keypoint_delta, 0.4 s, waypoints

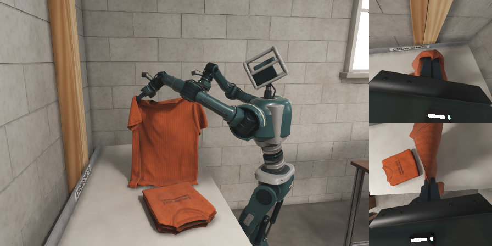R 67 226 1558, -46 88 -14, -27 2 96, 3. L -277 222 1517, -77 61 17, 21 -1 98, 3. Base. Camera 1527, 0 23 97, 100 0 0

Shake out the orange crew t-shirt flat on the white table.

R501499499498500504500500495 L501500498498498497500498505 B500500500
